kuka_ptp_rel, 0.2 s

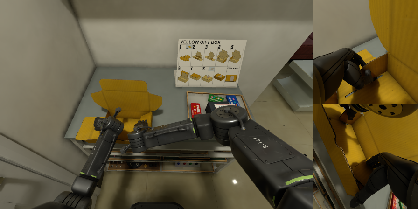R joints 62 5 -109 90 18 -78 83, 450 69 821, 11 -22 -97, 94 33 3, 81, tips 11 -19 100, 17 87 104, 3 91 105, -10 91 101, -26 94 82. L joints 8 8 -14 88 -36 -75 108, 533 277 800, 46 1 -89, -15 -98 -9, 0, tips 18 -30 91, 16 -42 91, 6 -38 53, -9 -36 47, -18 -35 42. Torso joints 790. Base. Camera 129 1 1455, 63 0 -78, 0 -100 0

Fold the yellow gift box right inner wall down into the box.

R: PTP_REL {A1 0.00, A2 -0.03, A3 0.00, A4 -0.05, A5 0.02, A6 0.02, A7 -0.01}
R: SET_thumb({thumb_x 1.6, thumb_y 7.3, thumb_z 1.1})
L: GRIP(0.4)
